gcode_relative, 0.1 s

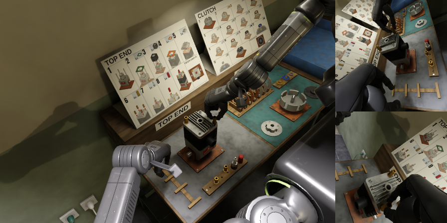R 387 -36 1084, -1 0 -100, 83 56 -1, 0, tips 15 37 124, 16 59 125, 7 45 62, -10 43 56, -22 42 51. L 339 237 1091, 0 0 -100, -50 87 0, 13, tips 15 -27 124, 15 -67 126, 7 -43 74, -10 -40 66, -21 -39 60. Base. Camera -42 435 1787, 58 -37 -72, -62 -78 -10

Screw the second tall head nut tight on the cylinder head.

T1 G91 G1 X0.0 Y0.0 Z0.0 A0.0 B-0.1 C-11.0 S0.0
